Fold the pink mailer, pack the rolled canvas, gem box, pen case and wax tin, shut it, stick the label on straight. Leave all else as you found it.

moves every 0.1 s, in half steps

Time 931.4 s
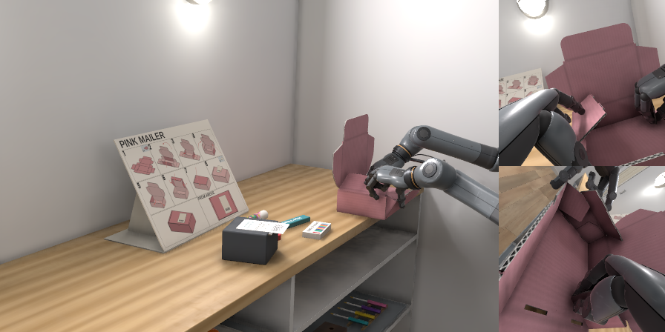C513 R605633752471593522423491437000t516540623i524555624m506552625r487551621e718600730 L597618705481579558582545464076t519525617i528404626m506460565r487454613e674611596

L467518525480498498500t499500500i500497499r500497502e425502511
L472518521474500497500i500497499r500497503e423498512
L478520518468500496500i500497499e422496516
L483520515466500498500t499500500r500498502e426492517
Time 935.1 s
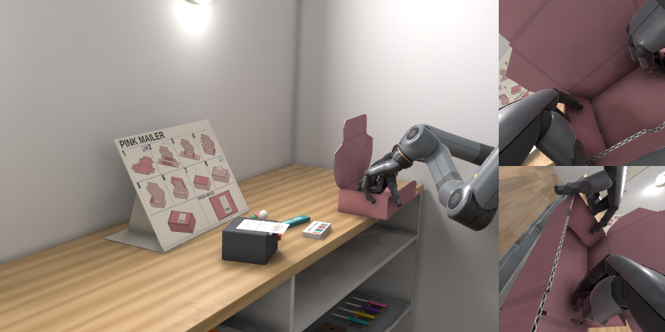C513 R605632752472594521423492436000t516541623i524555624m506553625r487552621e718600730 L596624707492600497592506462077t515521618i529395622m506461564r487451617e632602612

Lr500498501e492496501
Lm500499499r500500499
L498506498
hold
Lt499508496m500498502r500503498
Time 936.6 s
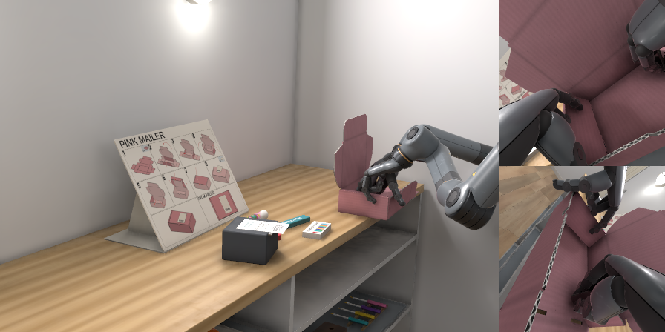C513 R605632752472594521423492436000t516541623i524555624m506553625r487552621e718600730 L596624707492600496592506462084t513530613i529396622m506462564r487454616e630601612

Lm500499495r500501500
Lm500497497r500497500
Lm500495501r499494500
L500508500498496498500m500496504r499494500
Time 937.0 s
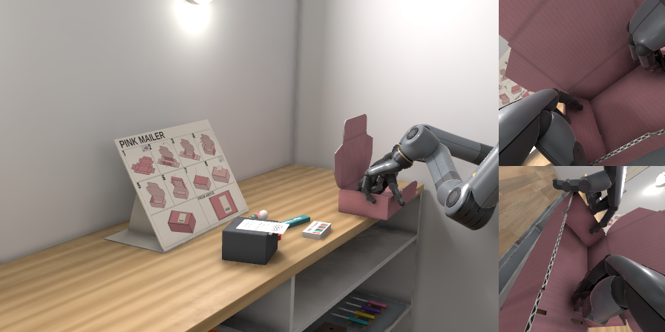C513 R605632752472594521423492436000t516541623i524555624m506553625r487552621e718600730 L596624707492600496592506462086t513530613i529395622m506458561r487451616e630601612

L500510502494488497500m500499505r499493500
L496514501493480495500m500500507
L493514503493476495500m500500507r500499501
L493516503491474496500m500500507r500504501
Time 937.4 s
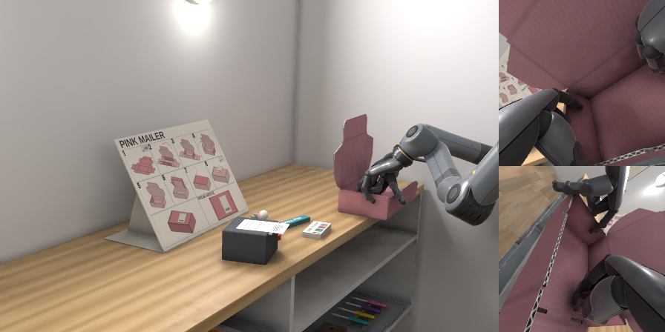C513 R606632752472594521423492436000t516541623i524555624m506553625r487552621e718600730 L597625707494599490597503474086t513530613i529395622m506459566r487445617e632600617

L491516503492474499500m500500506r501506500
Rt506531485i499484493r501493497 L490518500494474499500t500498502m500500504r501507500
L490518500494472499500t500497503m500499501
L490518498496472499500t501495503m500497498r501509498
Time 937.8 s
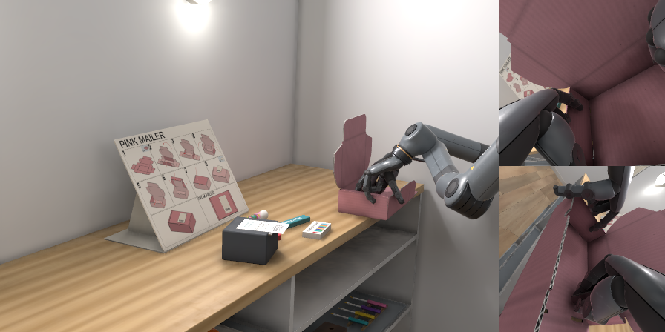C513 R605632752472593522423492436000t515540623i524554624m506553626r487553622e718600730 L596624708494599485599505488080t511525616i529397622m506461567r487445620e633598624

L492516499498480498500m500497497r501511495
Lt501502499m500498497r501512494
L493516495t502501500m500498497r501512493
R503502496
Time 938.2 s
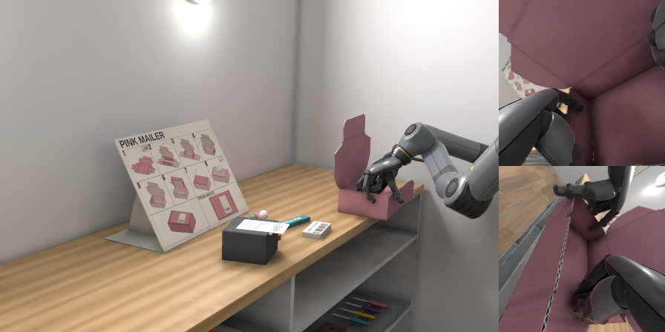C513 R605632753472593522423492436000t515540623i524554624m506553626r487554622e718600730 L596624708494599486599505488083t512528614i529398623m506458562r487447619e633598624

Lt501502499m500502502r500505497
Lr501509495
L495518495t500503498m500502504r501512493
L495522495t500503498m500501505
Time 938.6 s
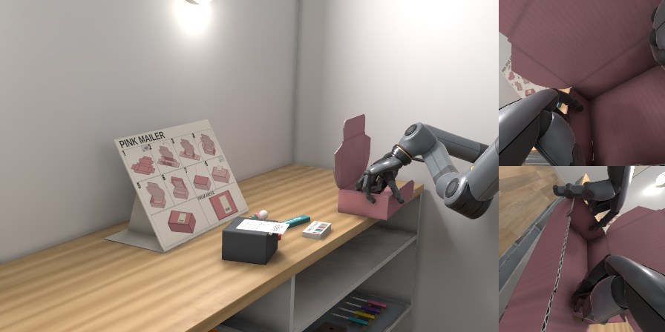C513 R605632753472593522423492436000t515540623i524554624m506553626r487554622e718600730 L596624708493599486599505489083t512529614i529398623m506460564r487446619e633598624

Rt507531484i499486494m500487493r501491496 L495526495
L495528495t499502499m500499504
L495530495t499501499m500497503
hold
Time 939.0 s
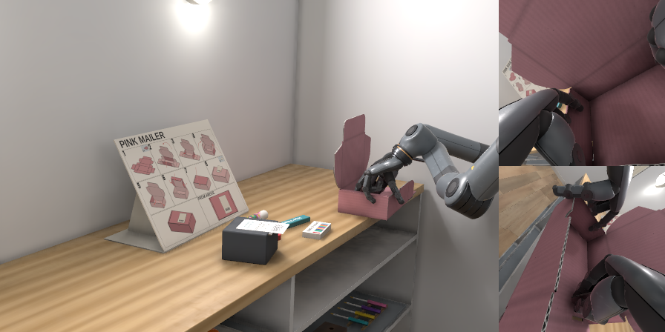C513 R605632753472593522423492436000t515540623i524554624m506553626r487554622e718600730 L596625708492599485599506488083t511530613i529398623m506461565r487446618e633598624

L493530495t500501500m500498499r500506497
Lt500499501m500497498r501510495
L493532495t500499501m500497499r501512493
Lm500497499
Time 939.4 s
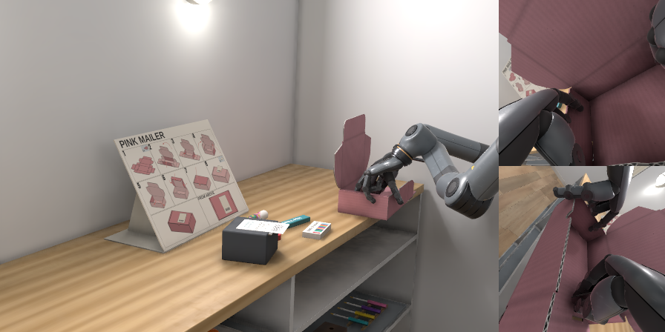C513 R605632753472593522423492436000t515540623i524554624m506553626r487554622e718600730 L596625708492599485599506488081t511527615i529398623m506459563r487446618e633598624

Lm500498501
L495530495499482494500m500499502
Rt508531484r501490495 Lt500503498m500501504
hold
L495532495499484494500
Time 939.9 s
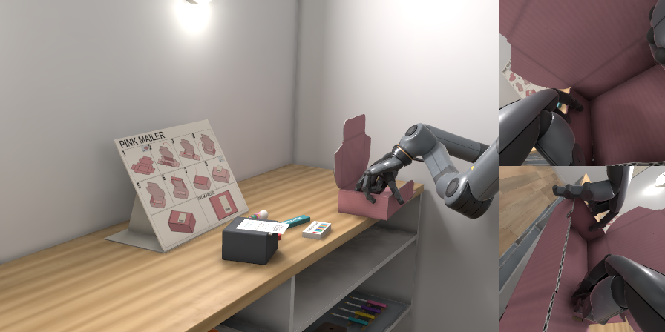C513 R605632753472593522423492436000t515540623i524554624m506553626r487554622e718600731 L596625708492599485599506488083t511529614i529398623m506460564r487446618e633598624

L495534495499488494500t500502499m500500501r501508497
L495534493499494494500t501500500r501510495
L496536491499498492500m500498501r501511495
L496536491499502492500r501511494
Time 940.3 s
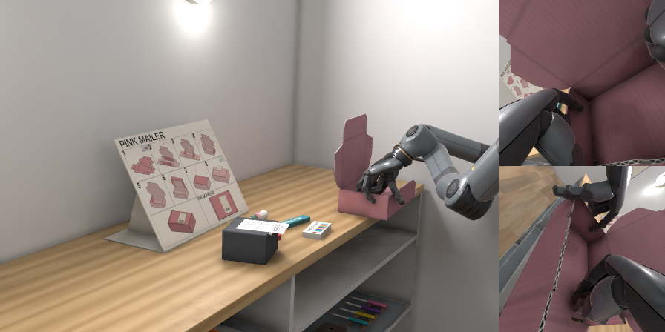C513 R606632752472593522423492436000t516540623i524554624m506553625r487552621e718600730 L596625708491598485598507483084t512530613i529399623m506460564r487448617e633599623

L496538491499506492500t500498501m500497502r501511494
L498538489499508492500i500499500m500497503r501511493
L498538489499508492500t500499500m500500502r500502499
L497538491499506492500t499499501m500500503r500504499
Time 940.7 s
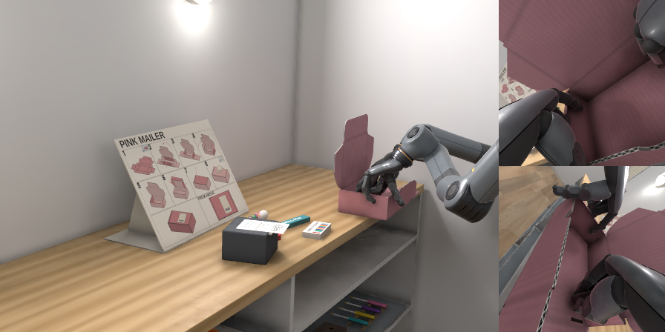C513 R606632752472594521423492436000t516540623i524554624m506553625r487552621e718600730 L596625707489598485596507474084t512530613i529397623m506460563r487450616e632599620

L497538491t499498501m500500505r500505499
L497540491t499499501m500498506r501506498
Lr501507498
L495540493m500496504r501508497
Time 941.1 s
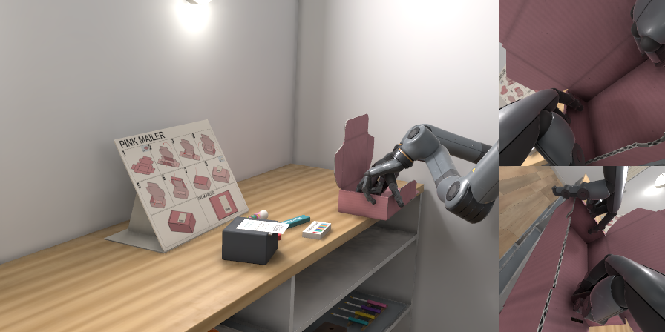C513 R606632752472594521423492436000t516540623i524554624m506553625r487552621e718600730 L596625707489598485596507474082t511528614i529397623m506461565r487450617e632600619

Lt500502499m500495503r501510495
Lm500495503r501511494
L493504503500500498500r501510493
hold
R496502501500500500500 Lm500499504
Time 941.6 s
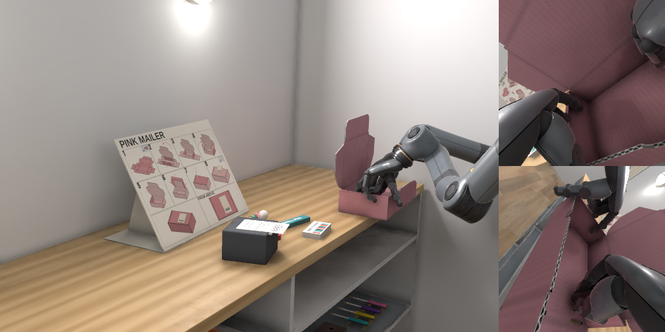C513 R606632752472594521423492436000t517541623i524555624m506553625r487551620e718600730 L595625707487598485596509473083t511527615i529397623m506457565r487455615e631599619

L500508498501498496500t499504497m500502503r500503497
Lm500504501r500499499
L502514498501502496500t500504497m500505499r500496501
L505526497501508492500t500501499m500504496r499493503
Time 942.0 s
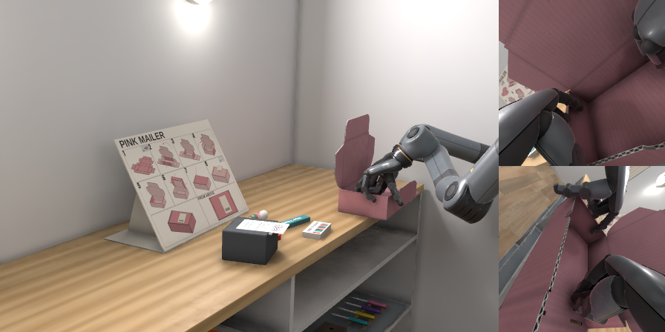C513 R605632752472594521424492436000t517541623i524555625m506552625r487550620e718600730 L595625707487598486596508473085t510531612i529397623m506461568r487454614e631600619

L507532495501510492500m500502494r499491505
L500500500498496502500t500498501m500500492r500494504
Rt505531484i499484492r500495497 Lr500501501
Lt500499501m500497497r500504498
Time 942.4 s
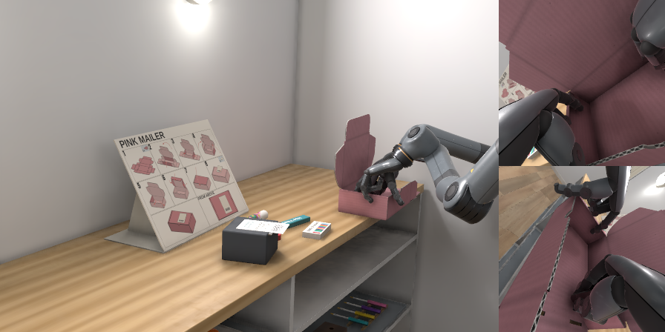C513 R605632752472594521424492436000t517541623i524555625m506552625r487550620e718600730 L595625707487598486596509472084t511530612i529397623m506462560r487447618e632600619

Lt500499501m500498502r500505498
Lt500498502m500498505
Lm500499506
L500508500502502498500t501500500i500501500m500499506
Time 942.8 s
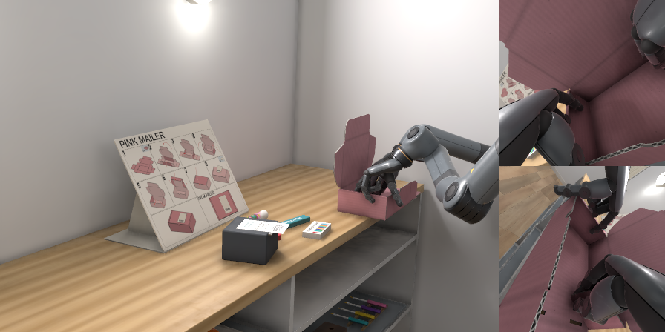C513 R605632752472594521423492436000t517541623i524556624m506552625r487550620e718600730 L595625707487598486596508472083t511528614i529397623m506460563r487451616e632600619

L505520497503508494500t500502499m500498506r500501499
L505526493501508494500
R498500500r500496498 L501526494499504494500t500501499m500499502r500502498
L499526496m500500498r500503498
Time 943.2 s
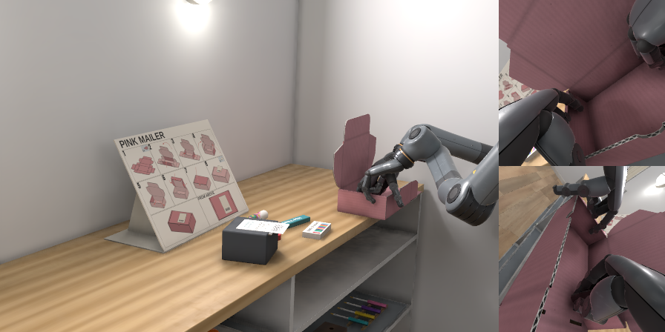C513 R606632752472594522423492436000t517541623i524556624m506552625r487550620e718600730 L596625707487599489594509468082t511527615i529398623m506459568r487450616e632600617

Lm500501494r500504497
Lm500501493r500504498
R492500490 L496524487r500504498
R484500475 L489520474m500501494r500502500e490504474
